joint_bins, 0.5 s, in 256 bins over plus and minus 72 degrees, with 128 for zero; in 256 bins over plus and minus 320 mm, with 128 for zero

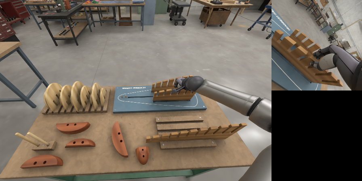R joints 112 61 56 95 -119 -40 51, 605 -279 160, 16 -5 -99, 99 -1 16, 7, tips 14 29 105, 21 48 106, 6 49 105, -9 36 47. Torso joints 837. Base. Camera 132 -5 651, 69 -2 -72, -3 -100 0

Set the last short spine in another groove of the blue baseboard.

127 129 127 130 123 128 133 0 128 128 128 128 128 128 128 128 128 128 128 128 128 128 128 128
